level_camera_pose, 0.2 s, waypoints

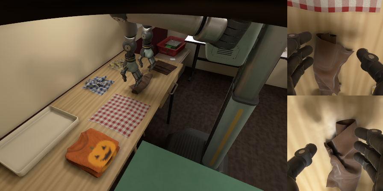R 24 587 1036, 0 100 1, 89 0 -45, 58, tips 0 -39 145, 23 37 147, 0 37 147, -23 37 147. L -75 570 822, -1 100 0, -89 -1 46, 69, tips 0 44 145, 23 -43 147, 0 -43 147, -23 -43 147. Base. Camera 1446, 0 64 77, 100 -1 0
R506647509500600501589500455058t500500500i500500500m500500500r500500500 L481642456499600500411499546069t500500500i500500500m500500500r500500500 B500500500

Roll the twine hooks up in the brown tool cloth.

R502647502500600501589501455057t500501500i500499500 L481643456499600500411499546070
